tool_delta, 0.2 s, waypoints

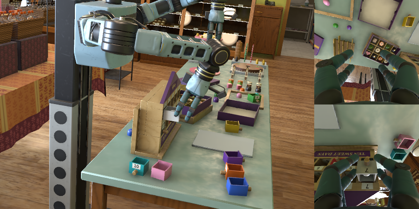R 125 423 1209, -33 94 10, -26 1 -97, 29, tips 19 -23 131, 19 23 131, -19 28 132, -19 -28 132. L 271 267 1748, 0 100 0, -6 0 -100, 54, tips 19 35 131, 19 -35 131, -19 -35 131, -19 35 131. Base. Camera 582, 3 32 95, 100 -9 0

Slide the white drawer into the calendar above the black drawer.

R482500506500500500501t500500500i500500499m500470489r500528490 L500500500500500500501t500500500i500500500m500501500r500500500 B500500500
